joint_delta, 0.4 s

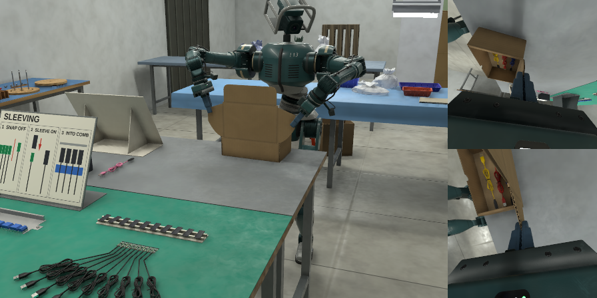R joints 102 33 -104 62 -61 80 -61, 591 -190 1004, 0 32 -95, 100 -5 -1, 2. L joints 96 32 -107 50 140 -76 -82, 607 187 976, -3 -61 -79, 100 -3 -1, 2. Torso joints 374. Base. Camera 2332 595 1436, -88 -37 -31, -38 93 -2

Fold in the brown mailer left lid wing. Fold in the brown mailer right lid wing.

R530549474621467431714498 L546602464719439675717498 B500500500
